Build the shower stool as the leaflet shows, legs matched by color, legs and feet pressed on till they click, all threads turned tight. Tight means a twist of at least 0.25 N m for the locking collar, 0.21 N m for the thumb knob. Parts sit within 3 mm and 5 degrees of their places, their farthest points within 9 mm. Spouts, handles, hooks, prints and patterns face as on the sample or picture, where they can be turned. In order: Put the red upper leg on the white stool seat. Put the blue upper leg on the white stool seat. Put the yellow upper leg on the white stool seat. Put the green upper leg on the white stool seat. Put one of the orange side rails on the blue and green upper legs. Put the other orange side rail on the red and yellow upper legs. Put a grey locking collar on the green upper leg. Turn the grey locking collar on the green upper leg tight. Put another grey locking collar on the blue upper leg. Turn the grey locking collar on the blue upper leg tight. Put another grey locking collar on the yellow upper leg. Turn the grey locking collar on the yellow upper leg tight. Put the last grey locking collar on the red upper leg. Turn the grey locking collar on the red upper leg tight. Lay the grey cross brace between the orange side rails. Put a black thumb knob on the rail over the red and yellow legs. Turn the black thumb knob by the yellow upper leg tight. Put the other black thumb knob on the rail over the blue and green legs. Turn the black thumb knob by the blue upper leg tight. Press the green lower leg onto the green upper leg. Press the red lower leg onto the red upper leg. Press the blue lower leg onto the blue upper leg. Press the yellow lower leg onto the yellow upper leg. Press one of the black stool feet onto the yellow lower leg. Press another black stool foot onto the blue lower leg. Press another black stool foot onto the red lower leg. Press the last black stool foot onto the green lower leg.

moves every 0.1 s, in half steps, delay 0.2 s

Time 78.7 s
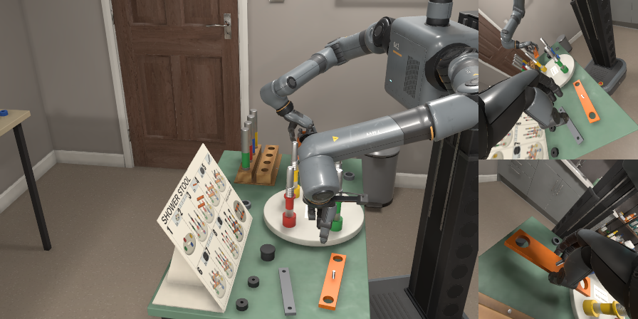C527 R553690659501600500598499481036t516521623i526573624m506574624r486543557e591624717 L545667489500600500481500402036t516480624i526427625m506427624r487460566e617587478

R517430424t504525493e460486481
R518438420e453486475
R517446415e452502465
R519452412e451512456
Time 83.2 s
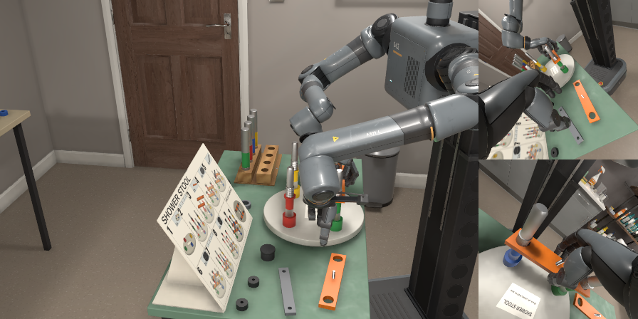C527 R572689583502600498599498484041t517518623i526576625m506576624r486543557e563637671 L545667489500600500481500402056t516490624i527417625m506416625r487460566e617587478

R499432504500502500500i500502500m500502500r500499505 L514512521500526500500
R496412507500504500500r500499505 L513524521500534500500
R489404515500510500500r500499505e483462522 L511528518500536500500
R482406530501516498500 L511528518500538500500
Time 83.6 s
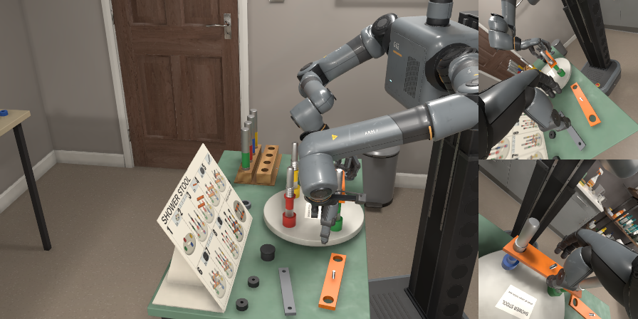C527 R572680584502600498599498483051t516513623i527581625m506580625r487541562e561634672 L548668492500600500470500405056t516490624i527417625m506416624r487460566e617587478

R475416549501524498500 L511528518500538500500
R468428565500530500500 L511528518498538499500
R462444578502534501500 L509528517498538499500
R457460585502534499500 L509528517500538500500
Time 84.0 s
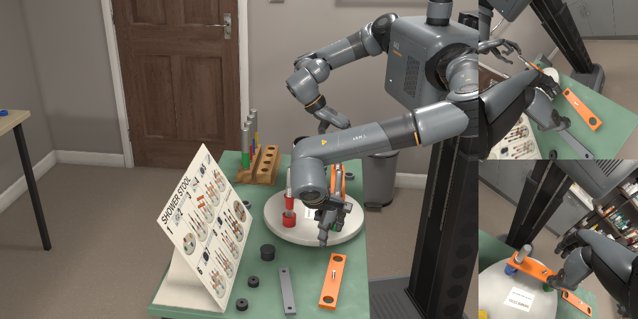C527 R568660590502600498596498471051t516513623i527580625m506581625r487540566e559626680 L550675496500600501445501417056t516490624i527417625m506416624r487460566e612591479

R452474590501532498500 L510530516500538500500
R451482592500532500500 L510530514500538500500e483510507
R453488592502532501500 L510528514500538500500e483508507
R453492592502532501500 L510528516500538500500e481510509
